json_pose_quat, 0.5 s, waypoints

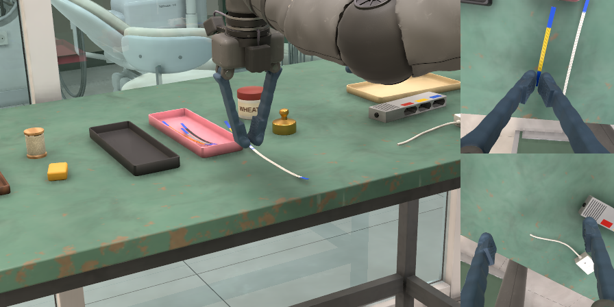R 543 -188 144, 0 0 -100, 9 -100 0, 124. L 657 51 64, 4 -5 -100, -66 -75 1, 4. Camera 205 1074 429, 40 -85 -33, -91 -42 -4
{"right": {"position": [0.543, -0.188, 0.144], "rotation": [0.000, 0.999, 0.043, 0.000], "gripper": 0.124}, "left": {"position": [0.657, 0.051, 0.064], "rotation": [0.013, 0.935, -0.355, 0.028], "gripper": 0.004}}

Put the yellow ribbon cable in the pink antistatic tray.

{"left": {"position": [0.742, -0.033, 0.059], "rotation": [0.060, 0.927, -0.332, 0.167], "gripper": 0.006}}
